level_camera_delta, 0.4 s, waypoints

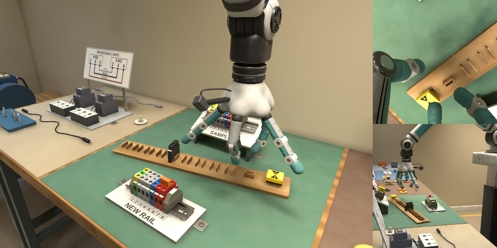R 114 261 449, 0 100 -1, 50 1 86, 48, tips 0 -32 147, 113 -37 129, 18 26 147, -19 26 146, -112 -36 130. Camera 1220, 0 41 91, 100 1 0

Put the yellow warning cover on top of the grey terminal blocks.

R592551524500489499501t500500500i500500500m500500500r500500500l499500500
